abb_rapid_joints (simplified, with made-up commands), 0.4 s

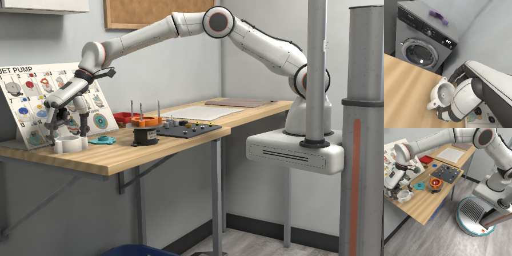R joints -45 51 58 19 54 -74, 545 632 890, 0 1 -100, 7 100 1, 54, tips 21 14 177, 21 117 178, 9 61 94, -14 58 84, -30 58 76. Torso joints 462. Base. Camera -777 1357 1174, 71 -68 -18, -70 -72 -2
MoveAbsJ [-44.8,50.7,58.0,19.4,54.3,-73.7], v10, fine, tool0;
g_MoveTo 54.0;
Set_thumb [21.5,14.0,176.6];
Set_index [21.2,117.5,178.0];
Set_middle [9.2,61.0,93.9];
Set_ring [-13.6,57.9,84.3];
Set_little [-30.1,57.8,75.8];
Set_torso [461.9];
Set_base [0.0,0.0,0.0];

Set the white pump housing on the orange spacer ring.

MoveAbsJ [-44.8,50.6,57.8,19.2,54.6,-73.6], v10, fine, tool0;
g_MoveTo 39.2;
Set_thumb [22.3,29.9,175.6];
Set_index [22.3,101.8,177.1];
Set_middle [9.3,62.7,89.8];
Set_ring [-14.7,59.7,80.3];
Set_little [-30.2,58.9,72.3];
